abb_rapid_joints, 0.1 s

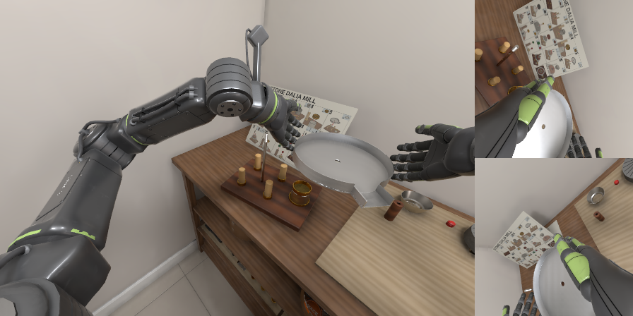R joints 63 15 -19 119 48 -105 137, 503 -44 354, 36 91 -18, 67 -39 -63, 30, tips 56 104 74, 27 144 96, 4 153 102, -18 145 97, -40 122 85. L joints 90 46 -59 120 68 -70 158, 504 52 356, 38 -91 -17, -67 -40 62, 30, tips 55 -104 74, 26 -144 97, 4 -153 102, -18 -145 97, -40 -123 85. Torso joints 362. Base. Head 28 36. Camera 101 41 527, 72 38 -58, 47 -89 0
T_ROB_R: MoveAbsJ [63.0,15.3,-19.2,119.2,47.7,-105.2,137.0], vmax, fine, tool0;
T_ROB_R: g_MoveTo 29.6;
T_ROB_R: Set_thumb [55.8,103.8,74.0];
T_ROB_R: Set_index [26.9,143.6,96.5];
T_ROB_R: Set_middle [4.4,153.2,101.9];
T_ROB_R: Set_ring [-18.0,144.9,97.3];
T_ROB_R: Set_little [-40.2,122.4,85.4];
T_ROB_L: MoveAbsJ [90.0,46.0,-59.3,119.7,67.8,-70.3,157.7], vmax, fine, tool0;
T_ROB_L: g_MoveTo 29.5;
T_ROB_L: Set_thumb [55.3,-104.1,74.5];
T_ROB_L: Set_index [26.5,-143.7,96.6];
T_ROB_L: Set_middle [3.9,-153.4,101.8];
T_ROB_L: Set_ring [-17.6,-145.3,97.1];
T_ROB_L: Set_little [-39.8,-123.2,84.9];
Set_torso [362.1];
Set_base [0.0,0.0,0.0];
Set_head [27.7,35.6];

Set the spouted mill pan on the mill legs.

T_ROB_R: MoveAbsJ [61.6,14.1,-18.7,119.4,47.8,-102.4,137.5], vmax, fine, tool0;
T_ROB_R: g_MoveTo 29.7;
T_ROB_R: Set_thumb [55.6,103.8,74.7];
T_ROB_R: Set_index [27.2,143.3,96.6];
T_ROB_R: Set_middle [4.3,153.2,101.9];
T_ROB_R: Set_ring [-19.0,130.9,111.2];
T_ROB_R: Set_little [-38.7,112.7,95.3];
T_ROB_L: MoveAbsJ [88.5,45.4,-58.8,119.9,67.3,-67.2,159.1], vmax, fine, tool0;
T_ROB_L: g_MoveTo 29.1;
T_ROB_L: Set_thumb [55.3,-104.4,74.5];
T_ROB_L: Set_index [27.2,-143.4,96.3];
T_ROB_L: Set_middle [4.0,-153.5,101.6];
T_ROB_L: Set_ring [-18.7,-132.2,109.8];
T_ROB_L: Set_little [-38.6,-113.6,94.3];
Set_base [0.9,-4.3,1.2];
